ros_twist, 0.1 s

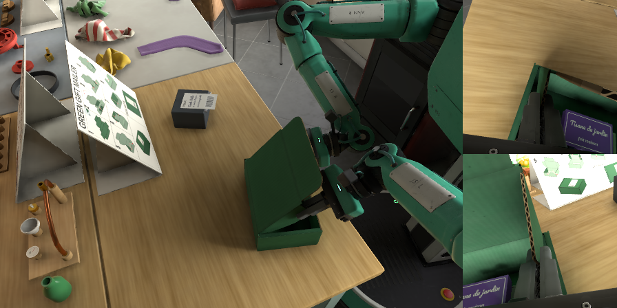R 548 -78 105, 98 -10 -20, -11 -99 -5, 2. L 555 128 143, 78 2 -63, 10 -99 10, 2. Base. Camera 746 473 798, -7 -64 -77, -99 15 -3

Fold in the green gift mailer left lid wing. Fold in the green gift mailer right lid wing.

right_twist: {linear: {x: -0.004, y: 0.000, z: -0.014}, angular: {x: -0.03, y: -0.11, z: 0.02}}
right_gripper: {position: 0.000}
left_twist: {linear: {x: -0.005, y: 0.000, z: -0.010}, angular: {x: -0.04, y: -0.12, z: -0.01}}
left_gripper: {position: 0.000}
cmd_vel: {linear: {x: 0.000, y: 0.000}, angular: {z: 0.00}}
